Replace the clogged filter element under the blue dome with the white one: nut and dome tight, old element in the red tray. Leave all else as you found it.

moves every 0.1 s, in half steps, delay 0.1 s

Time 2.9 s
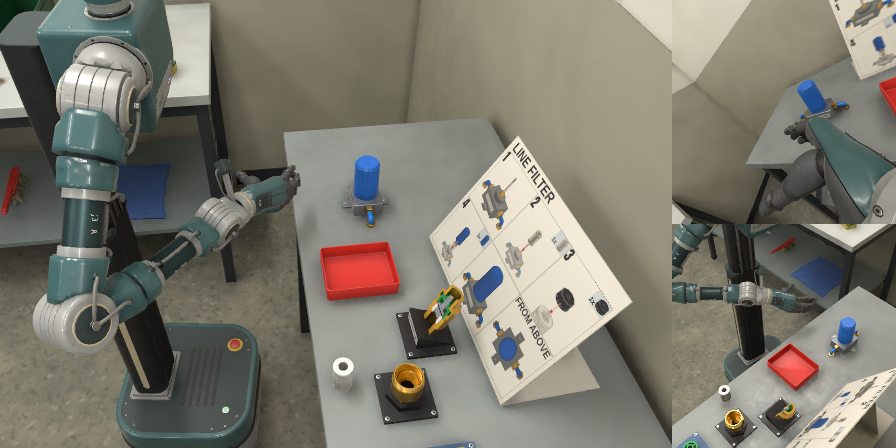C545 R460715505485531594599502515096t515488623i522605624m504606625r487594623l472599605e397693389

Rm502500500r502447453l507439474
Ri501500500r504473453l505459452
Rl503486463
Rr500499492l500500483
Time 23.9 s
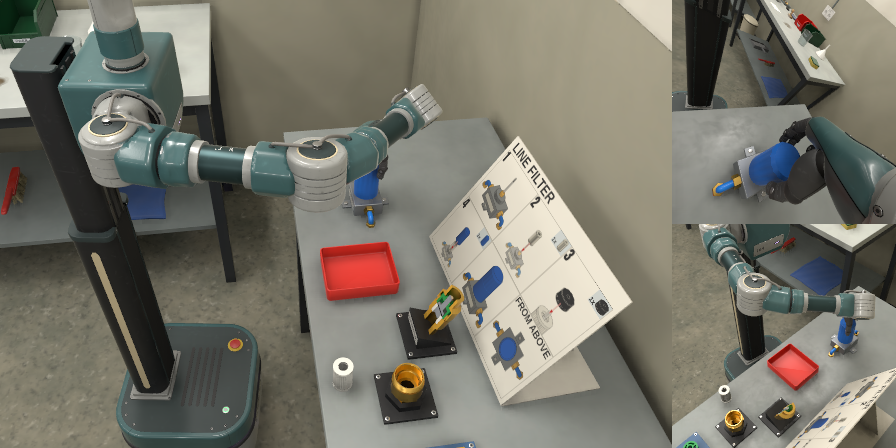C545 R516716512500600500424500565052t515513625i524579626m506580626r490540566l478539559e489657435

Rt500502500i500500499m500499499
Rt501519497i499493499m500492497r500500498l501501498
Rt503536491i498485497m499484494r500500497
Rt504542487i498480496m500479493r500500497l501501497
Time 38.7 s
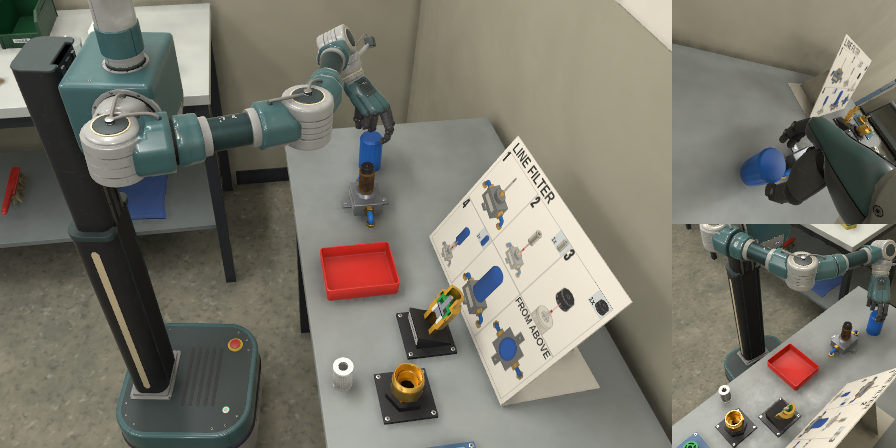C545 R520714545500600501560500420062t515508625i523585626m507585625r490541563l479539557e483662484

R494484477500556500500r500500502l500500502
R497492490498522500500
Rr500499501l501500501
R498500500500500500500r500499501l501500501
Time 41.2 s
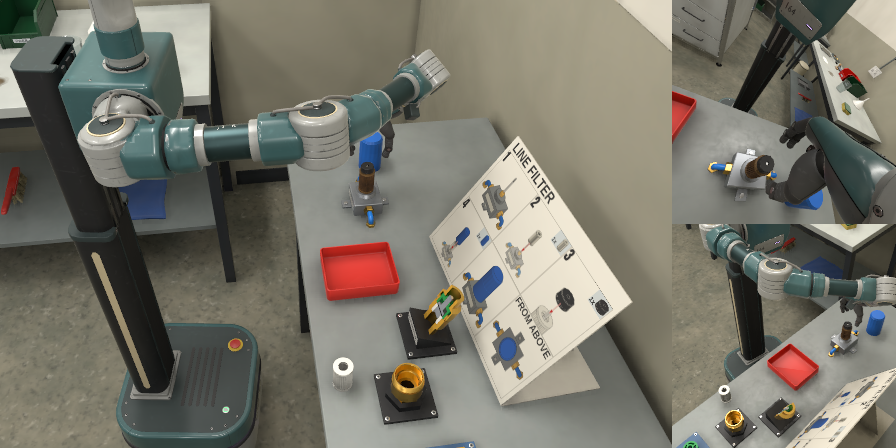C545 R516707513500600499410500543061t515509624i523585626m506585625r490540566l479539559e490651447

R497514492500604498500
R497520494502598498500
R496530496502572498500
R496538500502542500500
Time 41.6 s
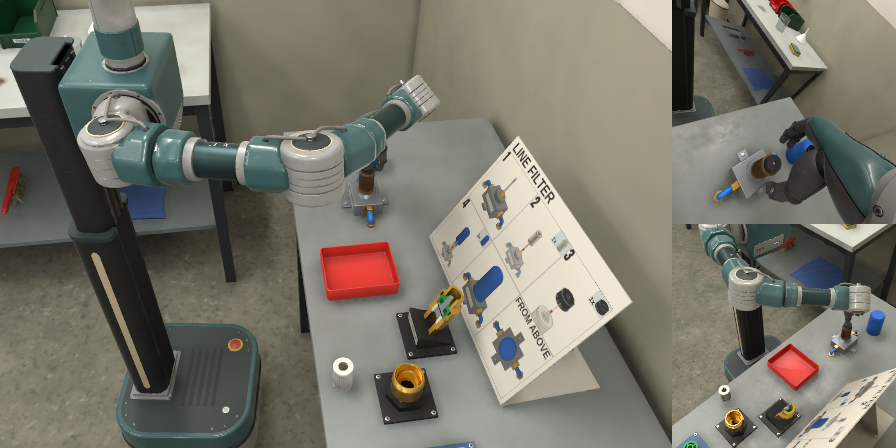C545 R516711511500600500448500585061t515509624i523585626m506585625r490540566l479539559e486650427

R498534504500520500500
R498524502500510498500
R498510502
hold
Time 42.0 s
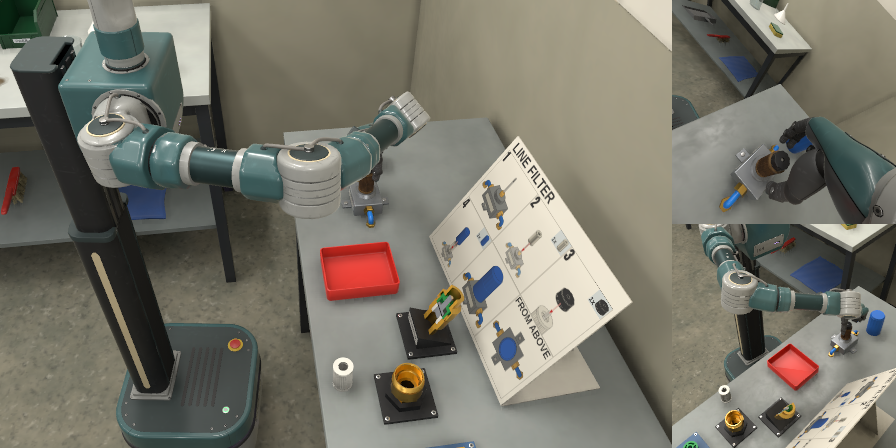C545 R516716512500600500457500590061t515509624i523585626m506585625r490540566l479539559e486652425

R498500502
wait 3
R498498504
hold
hold
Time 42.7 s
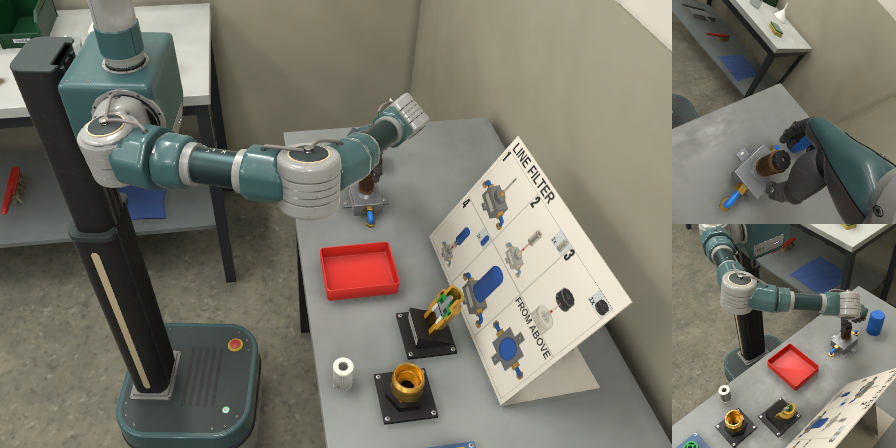C545 R516716512500600500456500590061t515509624i523585626m506585625r490540566l479539559e486652425

hold
R497500506t500506500i500495500m500494500
R497500508t500511500i500490500m500489500
Rt500512500i500489500m500488500
Rt500511500i500488500m500488500
Rt500510500i500487500m500488500
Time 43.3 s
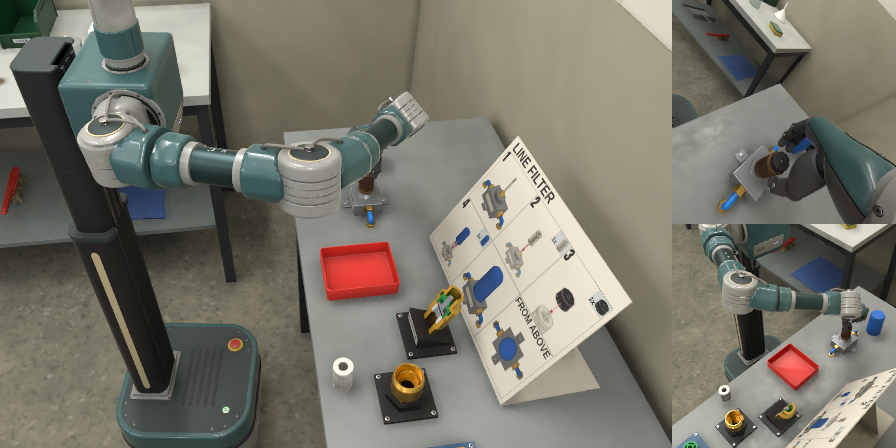C545 R516716513500600500456500590038t515520624i523574626m506573625r490540566l479539559e486652426

Rt500509500i500487500m500488500
Rt500507500i500493500m500494500
Rt500505499i500497499m500497498
Rt501516495i499493497m500492496r500501498l500500498
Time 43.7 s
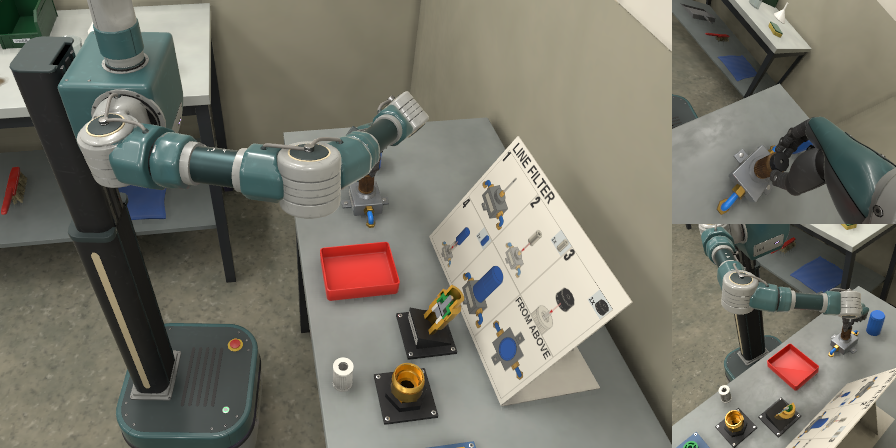C545 R516716513500600500456500590024t515526625i524564626m506565626r490540566l479539559e486652426

Rt503526490i498488495m500487493r500500497
Rt503528490i498487495m499485493r500500497l500500497
Rt503529489i498485495m499483492r500500497
Rr500500497l501501498
Rr500500497l501501498
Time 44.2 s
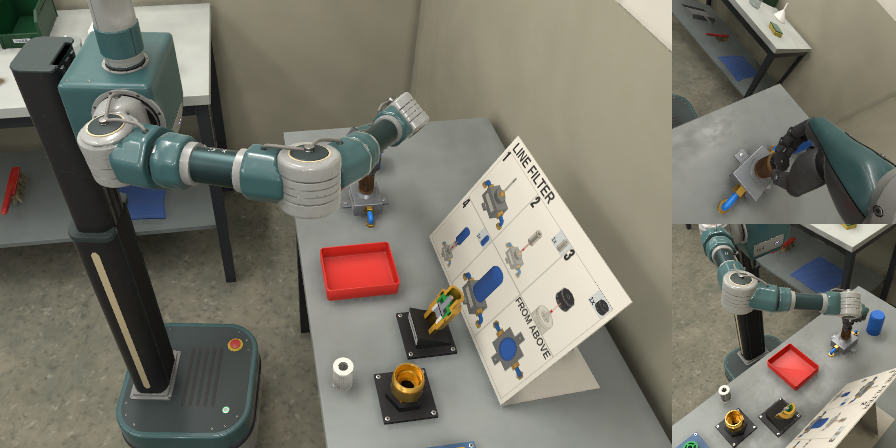C545 R516716513500600501456500590022t515527624i525563625m506565626r490540561l479540556e486652425

R498498502498492500500t502521493i497490497m500486494r500500497l500501498
R498498502498452500500t502520494m500486495l500500498
R496498502498406500500r500501497l500500498
R496500504498380500500t501523493i498488496m500485494l500501498
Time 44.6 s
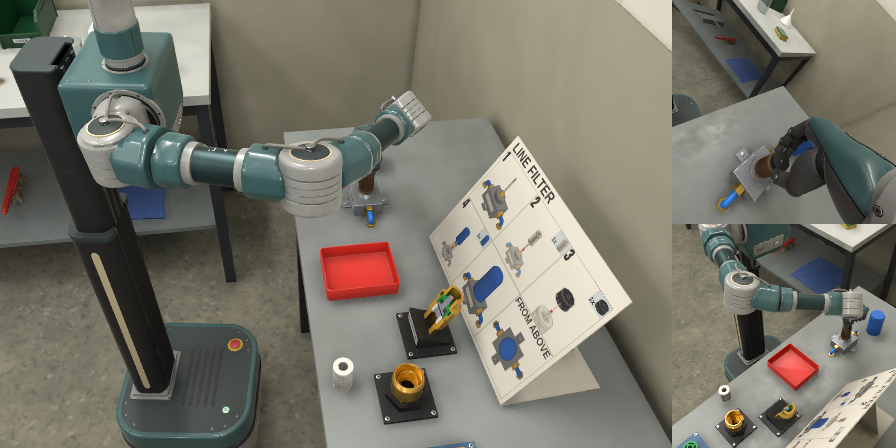C545 R516716513500600500438500578022t517527624i523564626m506565626r490540559l479540553e488655434

R496500502498376500500t500526491i499486495m500485493
R496498502498376500500t499529489i498485495m499485493r499501499l500501499
R496498500498376500500t497529489e495508614
R496498500498376498500r499502499
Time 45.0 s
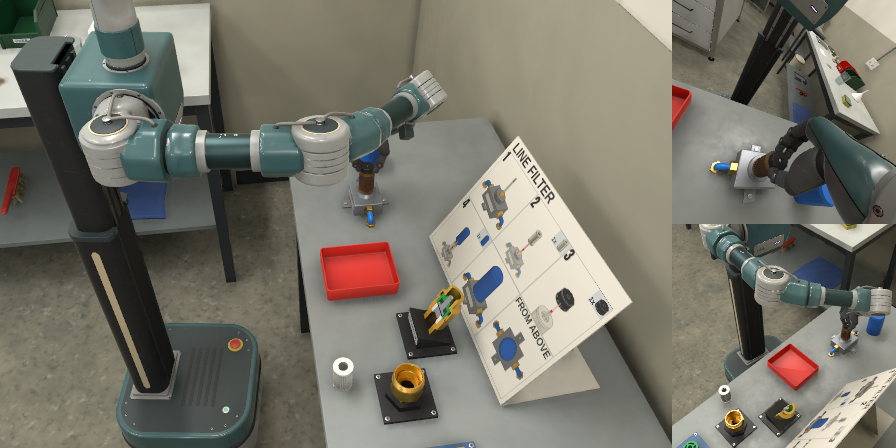C545 R516716513500600501400500502021t520527624i524564626m505562625r490541556l478542551e489657458

R496498500498374498500t496529490i498484495m501487494
R498498500498374498500t495528490
R498498498498376498500t492528489i498483494
R498500498500376500500t490527490i497481494m501492496e498474496
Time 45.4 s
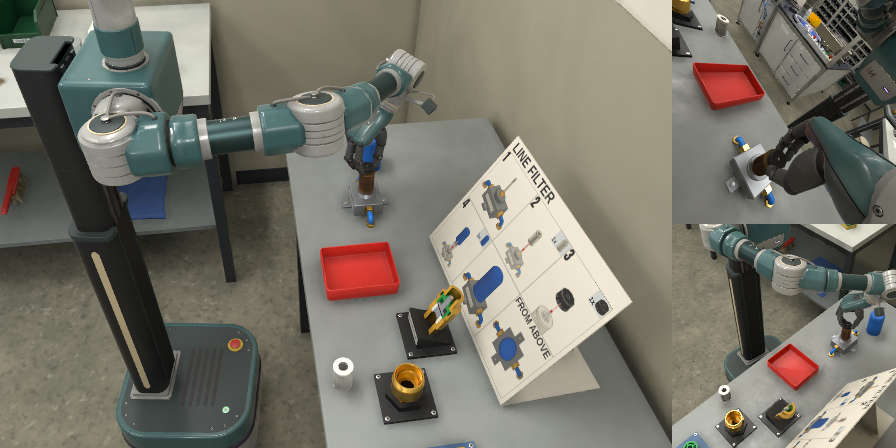C545 R515716513499600500436500424019t521528624i525565626m505560624r490543556l478542551e488653468

R498500500500374500500m501489495e505494474
R498498502500374498500e508502457
R496498502502376498500e508498438
R498498504502376498500t502527490i497484494m500486494e502454440
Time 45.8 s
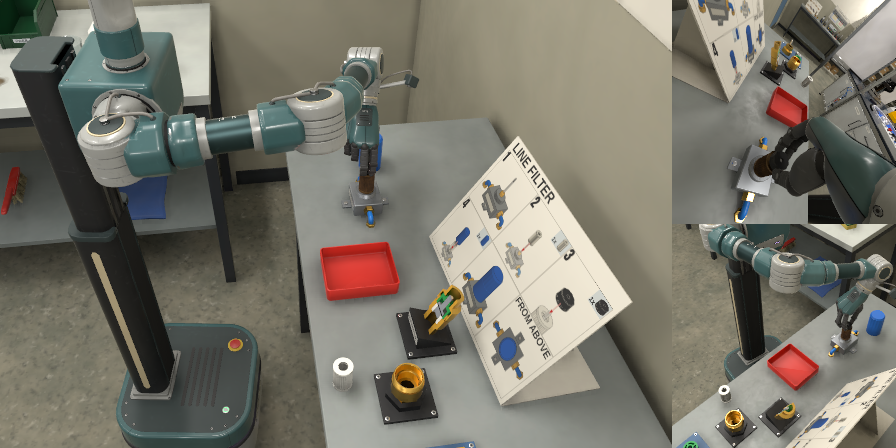C545 R516716512499600499519499402020t512528624i525564626m506563625r490543556l478542551e489651459

R496498504502376500500e497434433
R496498504502376500500e494450415
R496498504502376500500
R496498504502376500500t505527490
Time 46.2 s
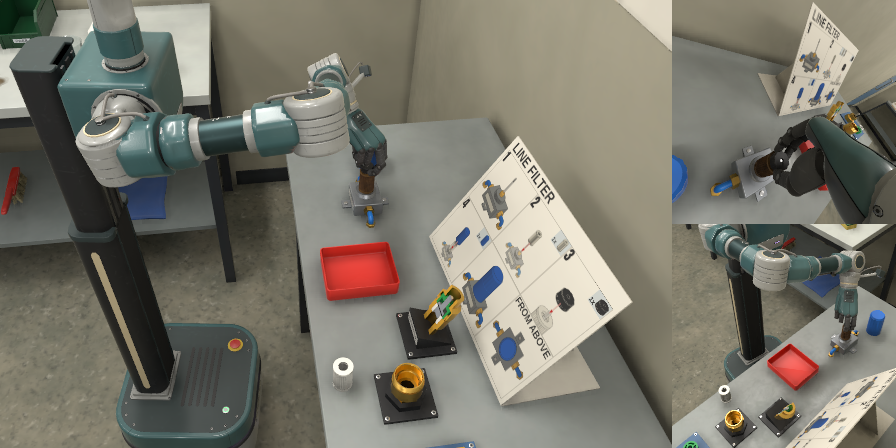C545 R516716512500600499588500452020t512528624i526563626m506563625r490543556l478542551e488641443

R496498504500376500500
R496498504500380502500
R496498504502386502500
R496496504502402500500
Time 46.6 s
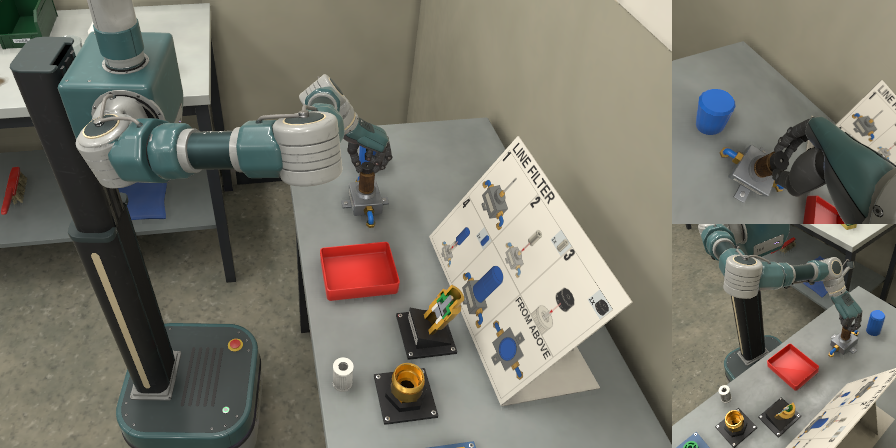C545 R516716512500600498593501537020t513528624i526563626m506563625r490543556l478542551e484640423

R494498503502420500500t505528490i496484494
R494498503502430502500
R494496503502440502500
R496496504502464502500
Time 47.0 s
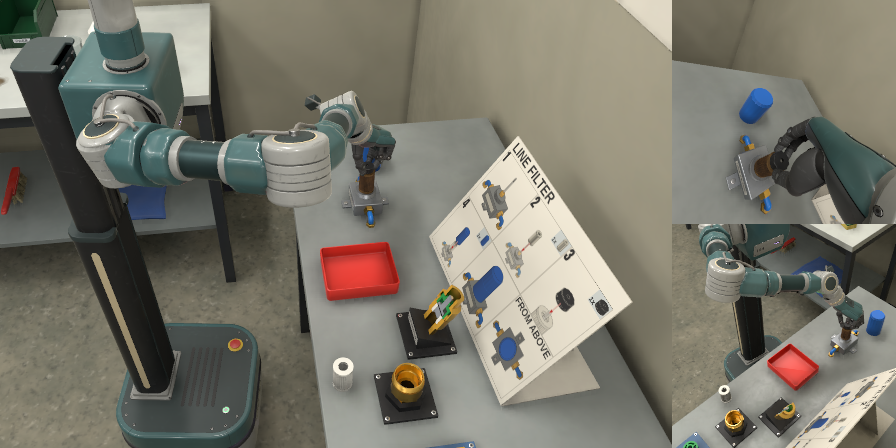C545 R516716512501600499558500582020t513528624i526563626m506563625r490543556l478542551e481640417

R496496504502486502500t506528490
hold
hold
Rt504520494i496488496m499491496
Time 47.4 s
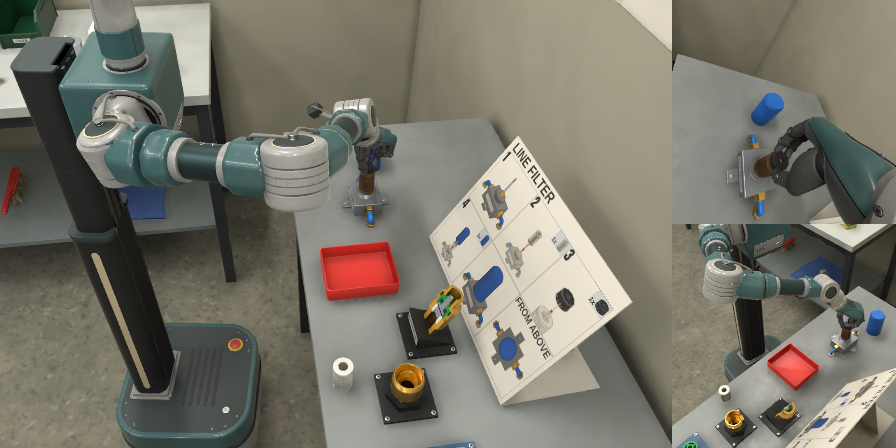C545 R516716512501600500548500588020t514528624i526563626m506563625r490543556l478542551e481640417

R494494503t501506499i499497499m500497499
Rt500499500i500501500m500501500
R494496503500504502500t500499500i501501500m501501500
R496496504500516500500t500499500i500501500m501502500
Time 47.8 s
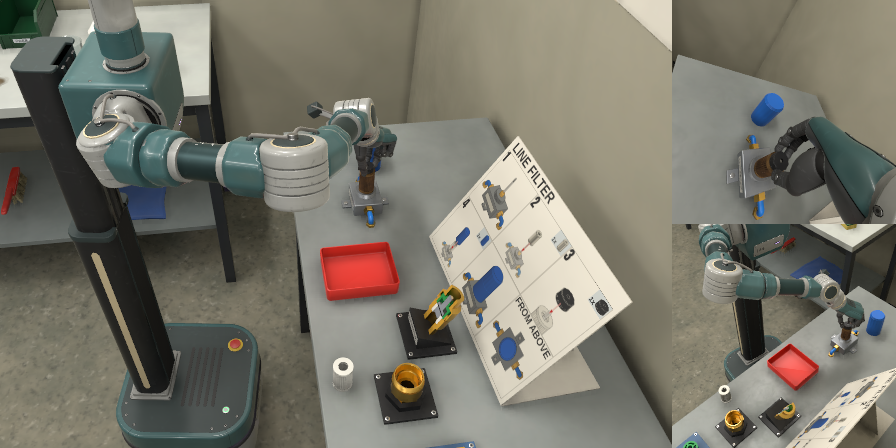C545 R516715512501600500548500588024t514526625i526565626m506564626r490543556l478542551e481640417

R496500504500530500500t500498500i500502500m500502500
R496502504500552502500t501495499i500507499m500505499r500499502l500499501e507520507
R496502502500574502500t501492499i499509499m500510499r500498504l501498503e513536513
R500500502500588500500t501495500r500499503l501498505
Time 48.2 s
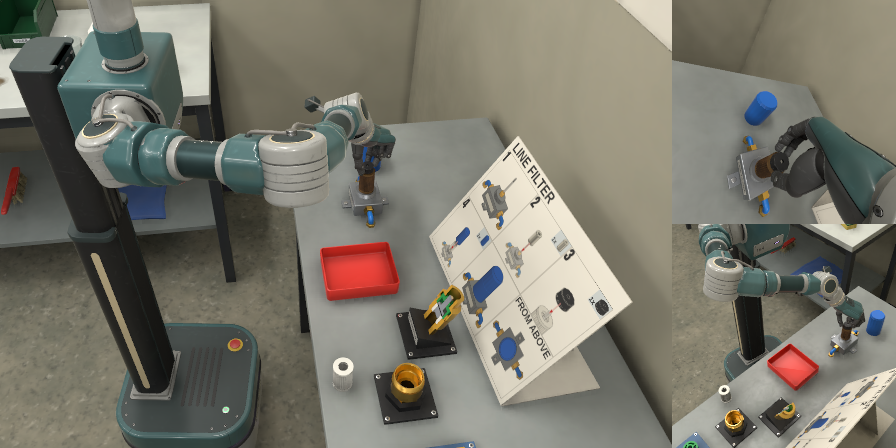C545 R515715513500600500570500571032t514522624i526570625m506569625r490542557l478541552e482643418

R500498502500600498500i498503500m500504500r500499506l500500504
R498498504498610500500l500500503
R498500504498616500500t500501500m500499500r500499505
R498500504498616500500r500500502l500500502
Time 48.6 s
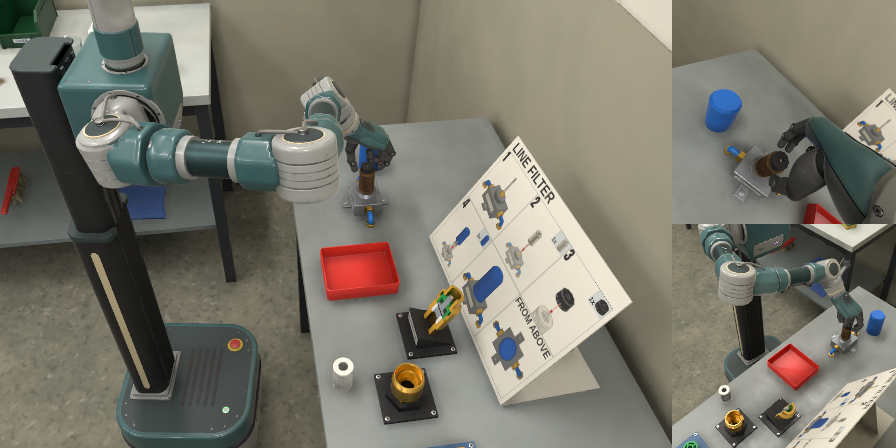C545 R515715513499600501600501506041t515519624i524574625m507575625r490540563l478540557e487645433

R498502502498616500500r500500502
R496500502498614500500
R496500502498614502500e501500593
R496500502498614502500e500520584
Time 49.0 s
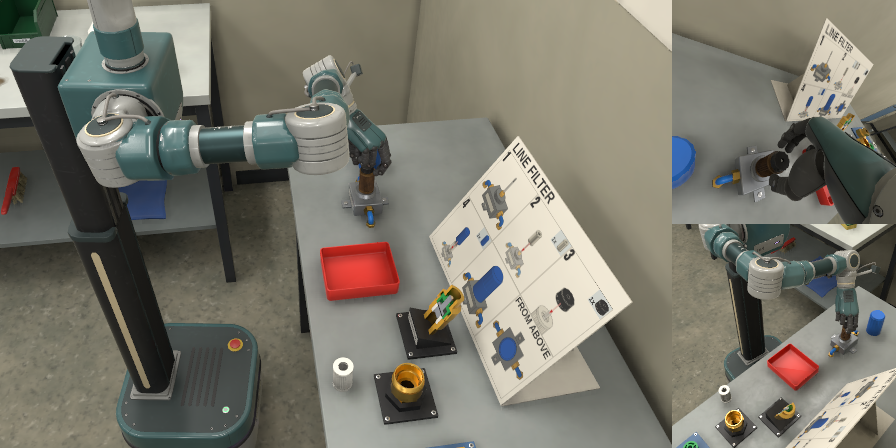C545 R516716513500600501565501424041t515519624i524574625m507575625r490540566l478540558e489647452

R496498502498616502500l501499501
R494502499500616502500e496530560
R498500500500614500500e493502556
R498498500500614500500e493494548
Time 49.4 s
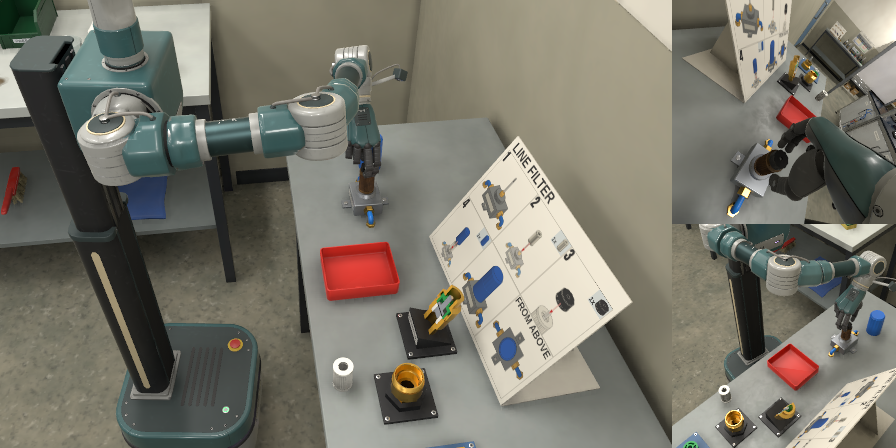C545 R516716513500600500498500400041t515519624i524574625m507575625r490540566l479539559e488652465

R498498500500614500500e495502530
R498498500500614500500
R498500500500612500500
R498500498500612500500
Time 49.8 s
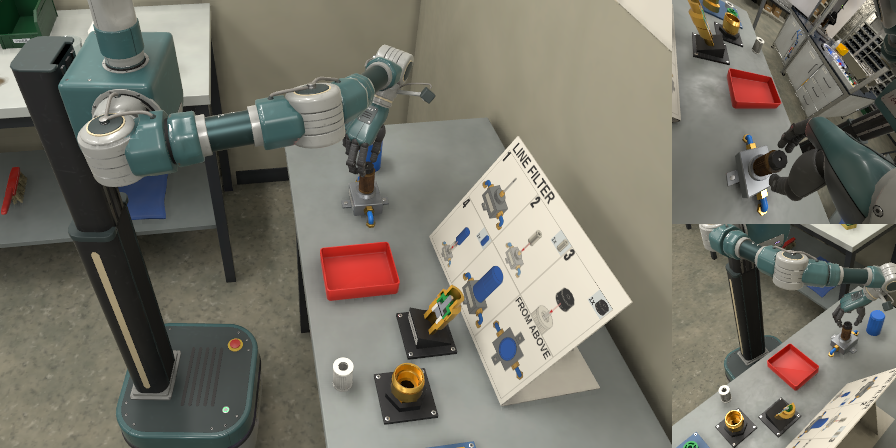C545 R516715513500600500426500433041t515519624i524574625m507575625r490540566l479539559e488654467

R498500498502612500500
R498500498502614500500
R498500498500614500500
R498500498500614500500
